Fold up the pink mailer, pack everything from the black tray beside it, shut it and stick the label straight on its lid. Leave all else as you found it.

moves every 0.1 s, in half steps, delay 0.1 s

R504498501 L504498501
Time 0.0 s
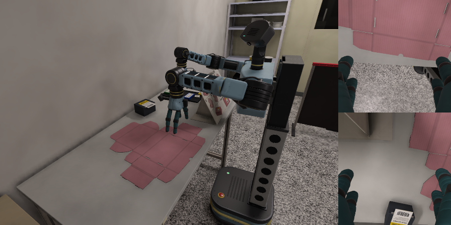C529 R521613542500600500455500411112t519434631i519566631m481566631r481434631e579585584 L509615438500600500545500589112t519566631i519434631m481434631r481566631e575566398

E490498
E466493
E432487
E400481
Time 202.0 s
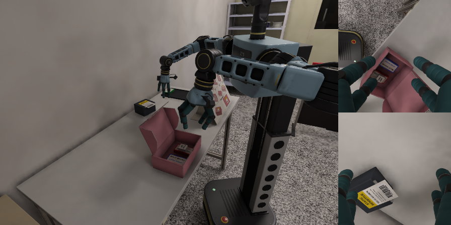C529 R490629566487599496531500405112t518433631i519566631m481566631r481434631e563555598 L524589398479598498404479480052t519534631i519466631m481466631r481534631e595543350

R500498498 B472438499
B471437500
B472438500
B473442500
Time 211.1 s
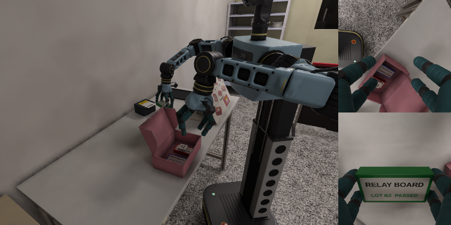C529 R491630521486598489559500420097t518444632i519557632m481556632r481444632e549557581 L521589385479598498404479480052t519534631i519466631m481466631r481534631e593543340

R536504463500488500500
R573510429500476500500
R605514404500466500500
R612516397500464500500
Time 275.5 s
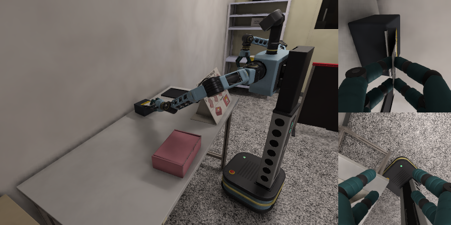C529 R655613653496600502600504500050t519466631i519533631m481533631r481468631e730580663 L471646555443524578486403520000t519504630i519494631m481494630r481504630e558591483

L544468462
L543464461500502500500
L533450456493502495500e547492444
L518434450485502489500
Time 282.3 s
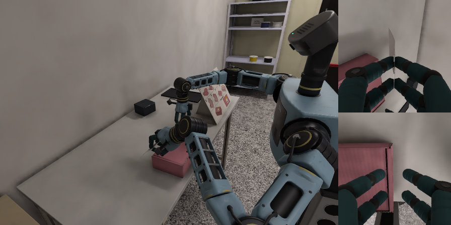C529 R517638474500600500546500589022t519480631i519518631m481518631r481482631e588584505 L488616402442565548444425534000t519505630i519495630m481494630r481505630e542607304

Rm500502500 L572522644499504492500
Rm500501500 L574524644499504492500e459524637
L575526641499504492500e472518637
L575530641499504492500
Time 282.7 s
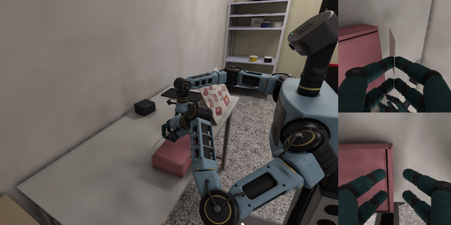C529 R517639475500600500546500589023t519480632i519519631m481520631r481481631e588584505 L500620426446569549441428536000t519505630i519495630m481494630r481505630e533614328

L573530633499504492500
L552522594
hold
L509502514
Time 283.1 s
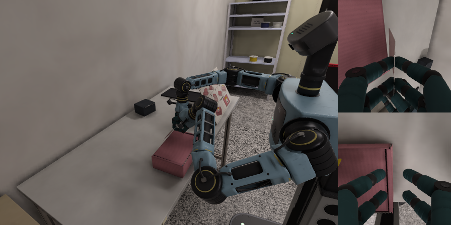C529 R517639475500600500546500589023t519480632i519519631m481520631r481481631e588584505 L509624446449571548438431537000t519505630i519495630m481494630r481505630e531616349

L502500499
hold
hold
hold
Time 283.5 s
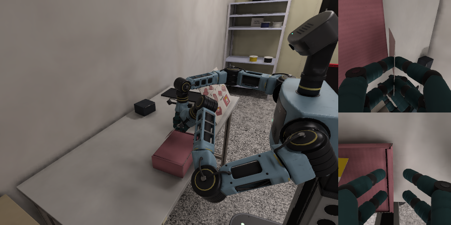C529 R517638475500600500546500589023t519480632i519519631m481520631r481481631e588584505 L510625447450571549438431537000t519505630i519495630m481494630r481505630e531616351

hold
L501500496
hold
hold
hold
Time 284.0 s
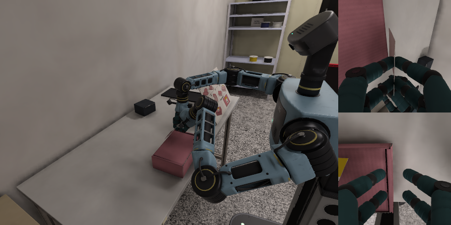C529 R517638475500600500546500589023t519480632i519519631m481520631r481481631e588585505 L510625447450571549438431537000t519505630i519495630m481494630r481505630e531617351

hold
L503518497
L509536495
L519548489499500498500
R497498492 L531546485
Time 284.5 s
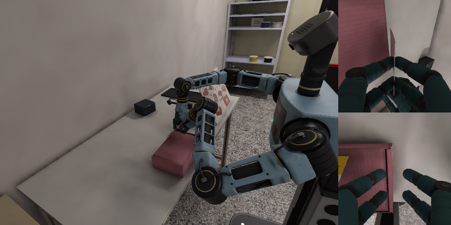C529 R517639475500600500546500589023t519480632i519519631m481520631r481481631e588585505 L511627447450571549438431537000t519505630i519495630m481494630r481505630e532618350

R483502464 L536546481499500496500
R465504432 L536548481498500494500
R452510405 L530548483498500494500
R446516396 L524544485496500495500
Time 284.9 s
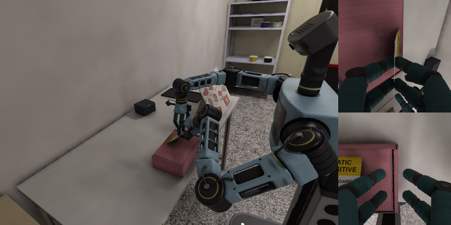C529 R516639472500600500546500589023t519480632i519520631m481520631r481481631e585585501 L515634445451572549438432538000t519505630i519495630m481494630r481505630e534622346

R453534402 L519540489496500495500
R462546416 L514532493496500495500
R478546444 L511522496
R490534472 L506510498
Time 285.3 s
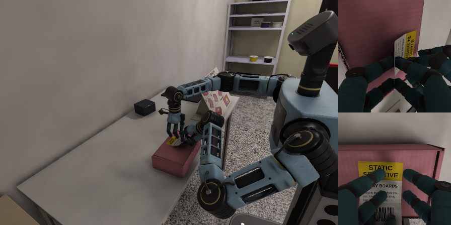C529 R506644454501600500546500589023t519480632i519520631m481520631r481481631e575587487 L519643442453575547435435539000t519505630i519495630m481494630r481505630e536625344

R499524492 L504502499499500498500
R502518499
R503518501r500498501
Rr500497501
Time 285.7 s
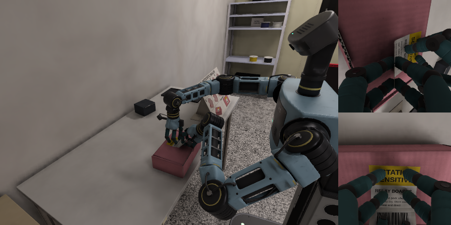C529 R505647450500600500546500589023t519480632i519520631m481520631r481482630e574589484 L520644442454576547434436539000t519505630i519495630m481495630r481505630e536625344

Rt500500499 L503496501
Rr500496502
hold
Ri500501500m500500501r500495502
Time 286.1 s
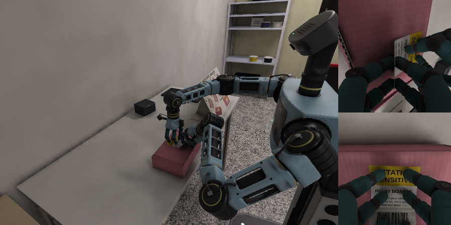C529 R505648450500600499546500589023t519480631i519519631m481520630r481482630e574589484 L520645442454576547434436539000t519505630i519495630m481495630r481505630e536625344

L500500500500500500500
Rr500494502
Rt500500501
Lm500528480r500470477
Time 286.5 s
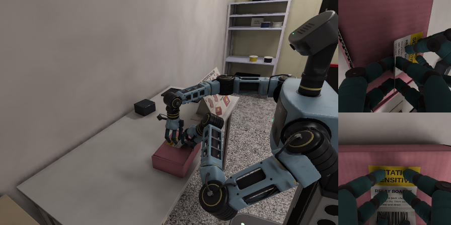C529 R505648450500600500546500589023t519480630i519519630m481520631r481482630e574589484 L520645442455576547434436539000t519505630i519495630m481495630r481505630e536625344

Ri500502501r500493503 L500500500500500500500
Rm500500501
Lt500483491i500529478m500527480r500471477
Rm500500501r500492502 Lt500484491
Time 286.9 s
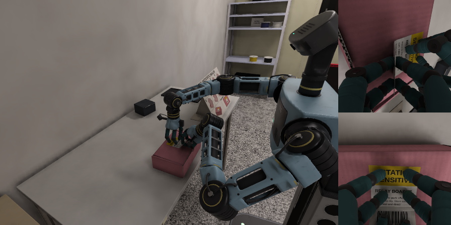C529 R505648450500600500546501589023t519480631i519520631m481520631r481482631e574589484 L519645442455576547434436539000t519505630i519495630m481495630r481505630e537625344

Lt500485491i500528478m500526480
Ri500502501r500492502 Lt500493496i500514491m500513492r500486491
Rm500501501r500492502 Lt500503500i500497500m500497500r500503500
Rr500492502 Lt500506501i500494501m500494501r500506501
R503516501 Lt500508501i500493501m500493501r500507501
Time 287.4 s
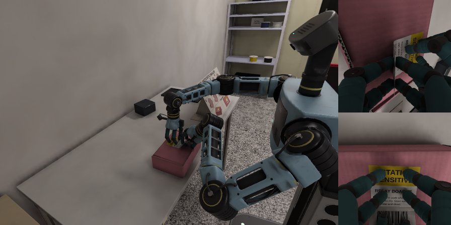C529 R505648450500600500546501589023t519480631i519520631m481520631r481481631e574589484 L519645442455576547434436539000t519506630i519494630m481494629r481506630e537625344

Rr500492502 Lt500512501i500488501m500488501r500512501
Rt500499501 Lt500512500i500485500m500488501r500513501
Li500487499r500510500
Li500490499
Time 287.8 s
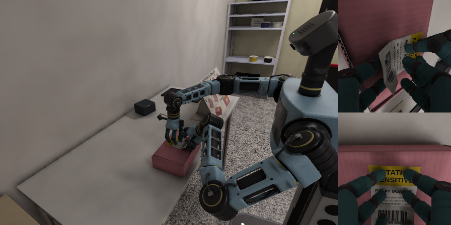C529 R505648450499600500546501589023t519480631i519520631m481520631r481479631e574589484 L519645442455576547434436539023t519520631i519480631m481481631r481519631e536625344

Ri500503501 Lr500502500
Rr500494501 Li500494500
Rt500499500
Rr500495501 Lt500499500m500501500r500499500
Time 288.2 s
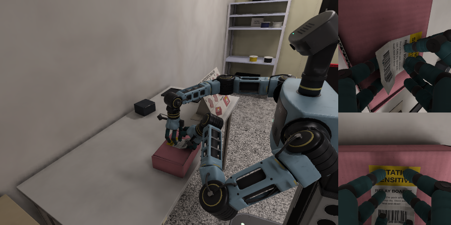C529 R505648450499600500546501589023t519480631i519520631m481520631r481478632e574589484 L519645442454576547434436539029t519522631i519478630m481478631r481522631e536625344

Rr500496501 Li500497501
hold
Rr500497501
Rm500502500 Li500498501
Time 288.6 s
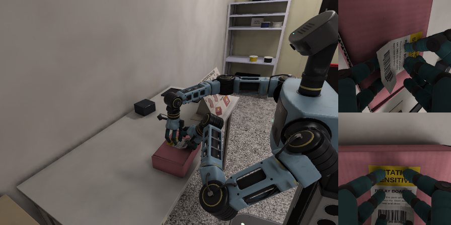C529 R505648450499600500546500589023t519480631i519520631m481520631r481478632e574589484 L519645442455576547434436539028t519522631i519477630m481478631r481522631e536625344

Rr500498501 L506500498
Ri500504502 L526492489500500500500
Rr500499501 L543486478i500498501
L541486479i500500501
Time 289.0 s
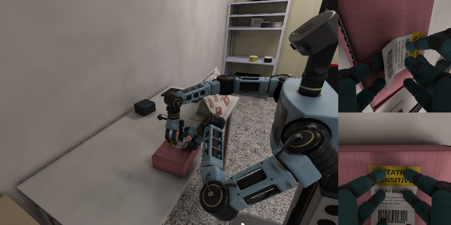C529 R505648450499600500546500589023t519480631i519520631m481521631r481478632e574589484 L522644441455576547434436539029t519521631i519476631m481479631r481522631e537625343

Li500502500
Rm500499500 L508498497498500501500i500503499
Rr500500501
Rr500501500
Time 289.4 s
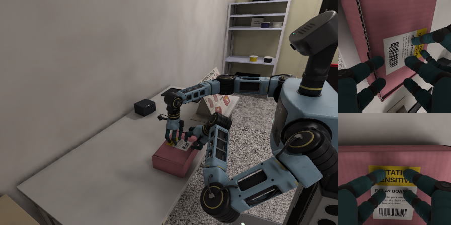C529 R505648450499600500546500589023t519480631i519520631m481521631r481478632e574589484 L526643439454576547434436539028t519521631i519477631m481479631r481522631e537626342

Li500501500
Rt499498501
hold
Ri500504502 L499502503
Rr500502500
Rt500498501
Rr500502499
hold
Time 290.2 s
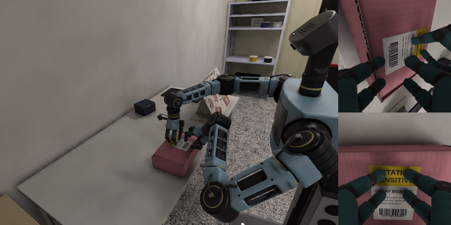C529 R505648450499600500546500589023t518480631i519520631m481520631r481479631e574589484 L526643439454576547434436540026t519521631i519479631m481479631r481522631e537626343

Rr500502499
hold
R505504502r500500501 L514488493499500498500i500499500
R510484499 L541466479498500494500e487482500
R526472491r500499500 L553450469t500503500i500497500m500497500r500503500e478468499
R547466477t500499500i500504501 L544448469e475460496
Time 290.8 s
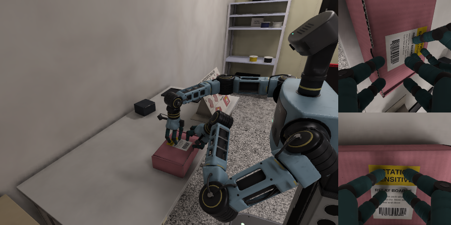C529 R505647450499600500546500589025t518479632i519520632m481520631r481480631e574589485 L528641438455576547434437540027t519521631i519479631m481479631r481522631e536625343

R565480468t500501499i500499499 L526456472497500499500t500505500i500495500m500495500r500505500e478464491
R569504467i500497498 L507464472
R555522474 L494472466t500505500i500495500m500495500r500505500
R533528484 L487476462
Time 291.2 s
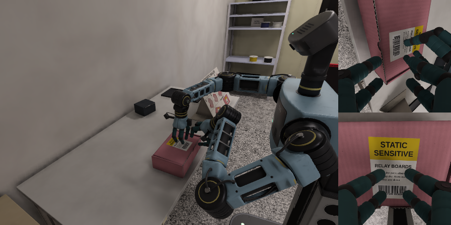C529 R515644445499600500546500589025t518480631i519521631m481520631r481480631e577587490 L533633432456577546433438540037t519527631i519474631m481474631r481526631e533619341

R516526492 L482482455t500505500i500495500m500495500r500505500
R508522497 L480486450m500496500
R504518499 L482492455
L490496472
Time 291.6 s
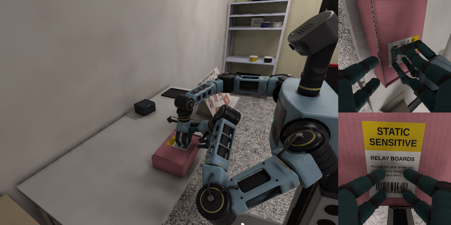C529 R517648444499600500546500589024t518480631i519520631m481520631r481480631e578589492 L530630425456577546433438540046t519532631i519469631m481469631r481531631e533617334

hold
R503512501i500500501
hold
Rt500501500i500497500m500496499r500504499 L500500500
Rt500505499i500493498m500491497r500509498
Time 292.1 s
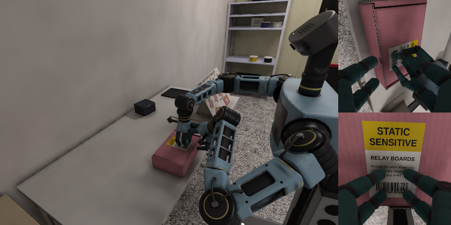C529 R517648444499600500546500589024t519480631i519520630m481520631r481480631e578589491 L529630422456578546433438541047t519532631i519469631m481468631r481531631e533616330

Ri500492498m500490497
R503504501m500493498r500506498
R508466504t500502500i500498500m500499500r500501500
R513424506t500496501i500506502m500508502r500493502
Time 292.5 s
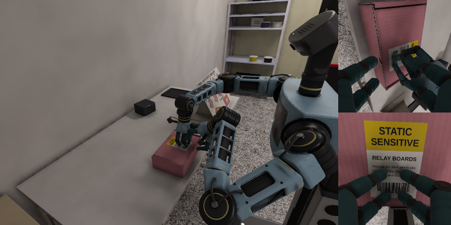C529 R517649443499600500546501589015t519482630i519514629m481512629r481487629e578589491 L528630422456578546433438540047t519532631i519469631m481468631r481531631e533616330

R519394510t500492501i500511502m500513502r500488502
R526392519t500493501
R531406534t500493501i500509501m500510501r500490501
R536420549t500495500i500507500m500507500r500493500
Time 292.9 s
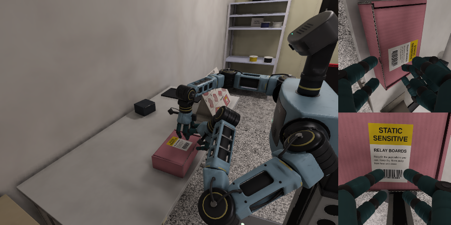C529 R519637445499600500546501589026t519478631i519520631m481519630r481480631e579583494 L528630422456578546433438541047t519532631i519469631m481468631r481531631e533616330

R543440563t500494500i500507500m500507500r500493500
R546458571r500496500
R536476553t500498500
R521490531i500501500
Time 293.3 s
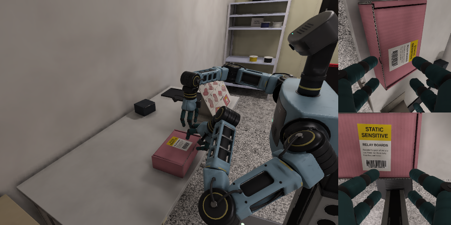C529 R526624454499600500546501589042t519471631i519529631m481529631r481471631e586579502 L528630422456578546433438541047t519532631i519469631m481468631r481531631e533616330

hold
hold
hold
hold
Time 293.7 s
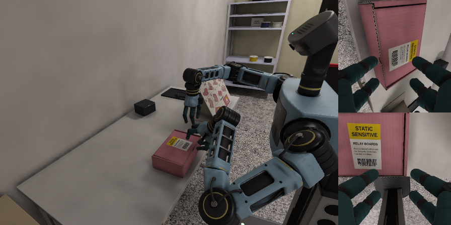C529 R528622458500600500546500589044t519470631i519530631m481530631r481471631e588579505 L528630422456578546433438541047t519532631i519469631m481468631r481531631e533616330

hold
hold
hold
hold
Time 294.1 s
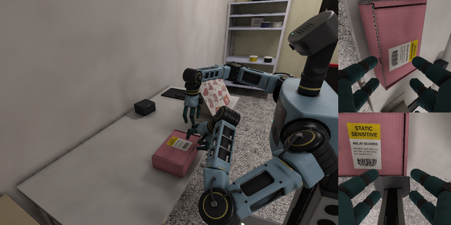C529 R528622458500600500546500589044t519470631i519530631m481530631r481471631e588579505 L528630422456578546433438541047t519532631i519469631m481468631r481531631e533616330

hold
hold
hold
